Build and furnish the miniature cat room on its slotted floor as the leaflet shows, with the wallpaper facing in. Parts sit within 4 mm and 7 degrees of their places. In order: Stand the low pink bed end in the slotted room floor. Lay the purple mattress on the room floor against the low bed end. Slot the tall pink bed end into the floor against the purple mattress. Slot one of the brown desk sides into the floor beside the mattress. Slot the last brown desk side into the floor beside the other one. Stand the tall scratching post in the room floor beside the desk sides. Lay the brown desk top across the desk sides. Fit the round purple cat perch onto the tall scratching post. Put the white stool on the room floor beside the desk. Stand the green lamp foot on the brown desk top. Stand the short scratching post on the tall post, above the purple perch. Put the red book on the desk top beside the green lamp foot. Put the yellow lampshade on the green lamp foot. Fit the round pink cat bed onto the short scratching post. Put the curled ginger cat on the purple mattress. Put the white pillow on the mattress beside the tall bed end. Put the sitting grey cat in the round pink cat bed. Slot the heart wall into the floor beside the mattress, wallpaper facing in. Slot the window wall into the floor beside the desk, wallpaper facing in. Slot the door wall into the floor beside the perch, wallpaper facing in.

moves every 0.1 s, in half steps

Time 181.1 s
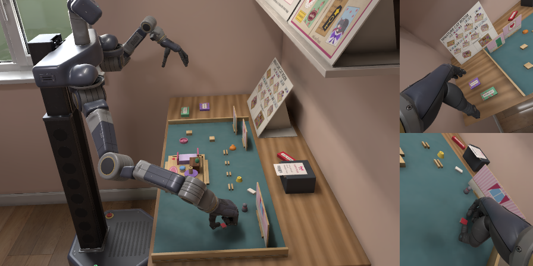C530 R509720476500600501589500546013t517527606i518567608m506543575r490540566l479539560e421671499 L461652700500600500400500498096t515512623i521394624m504394625r487393622l472396602e383651732

R497520500
hold
R499502501
hold
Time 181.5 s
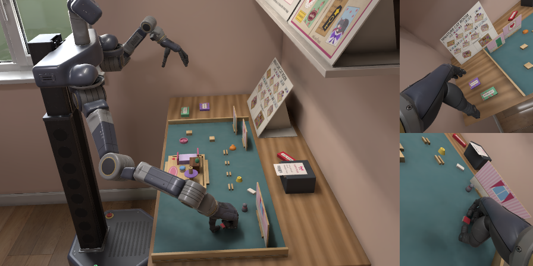C530 R509723476500600501589499546013t517527606i518567608m506543575r490540566l479539560e421672499 L461652700500600500400500498096t515512623i521394624m504394625r487393622l472396602e383651732

hold
Rt500504500i500496500
Rt500505500i500495500
hold
Ri500495500
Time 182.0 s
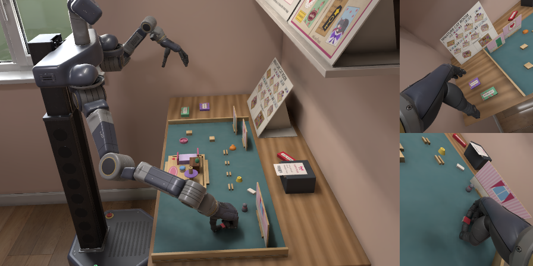C530 R509723476500600501589499546007t517531606i518563608m506543574r490540566l479539560e421672499 L461653700500600500400500498096t515512623i521394624m504394625r487393622l472396602e383651732

Ri500495500
Rt500501500
Ri500500501
Rt500501499i500499499m500500499r500500499l500500499
R497498500t501502498i501497498m501500497r500500497l501500497
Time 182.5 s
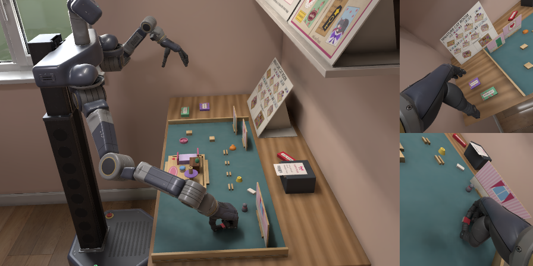C530 R509723476500600501589500546005t517532606i518560608m506543574r490540566l478539559e421672499 L461653700500600500400500498096t515512623i521394624m504394625r487393622l472396602e383651732

R497492500
R500484500t501503499i501496499m500500497r500500497
R500474500t500502499m500500497r500500497l500500498
R497470500i500496499m500500497l500500498
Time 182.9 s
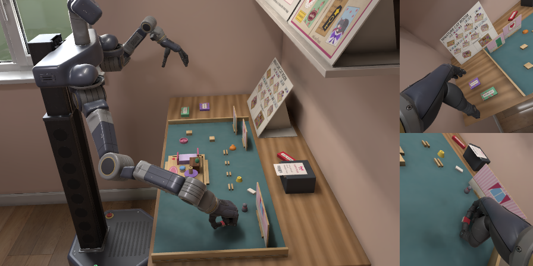C530 R509721476500600500589500546003t518533606i519559608m506543570r490540563l479539557e421672499 L461653700500600500400500498096t515512623i521394624m504394625r487393622l472396602e383651732

R497472500t499503499m500500497r500500497l500500498
R497478500m500500497r500500497l501501498
R499486501
Ri501495498m500501497r500501498l500501498
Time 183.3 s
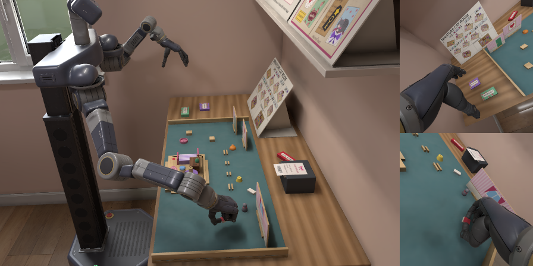C530 R509716476500600500589500546003t517533606i518559608m507543567r490540559l479540554e420671498 L461653700500600500400500498096t515512623i521394624m504394625r487393622l472396602e383651732

hold
hold
R495494513500496500500t501503499r500501499l500501499
R489490529500490500500
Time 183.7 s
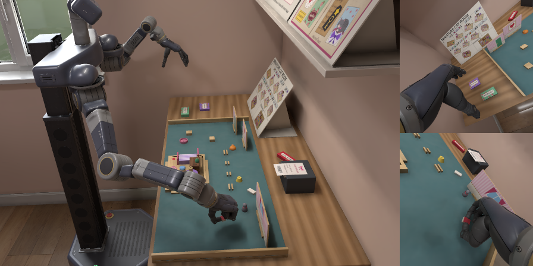C530 R508715478500600500588500548004t518533606i518559608m507544565r490541558l478541552e420671498 L461652700500600500400500498096t515512623i521394624m504394625r487393622l472396602e383651732

R482484553500482500500
R476480573500474500500e479518504
R471476586500468500500e479518504
R470474593503466500500e486518508
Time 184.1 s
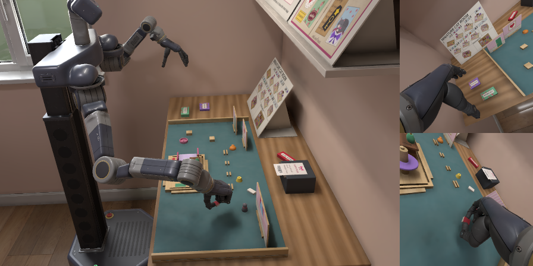C530 R503711494501600500576500565004t518533606i518559608m507544565r490542558l478541552e415675499 L461653700500600500400500498096t515512623i521394624m504394625r487393622l472396602e383651732

R470474595503466500500e491518511
R471474597503466500500e496514510
R469474598503464500500
R470472595501464501500
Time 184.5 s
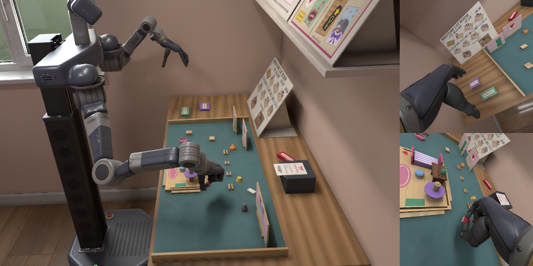C530 R497705515501600501557499582004t518533606i518559608m507544565r490542558l478541552e413679502 L461653700500600500400500498096t515512623i521394624m504394625r487393622l472396602e383651732

R470474595501464501500
R470474595503466500500
R470472595503466500500e514502509
R470474595503464500500e520498509
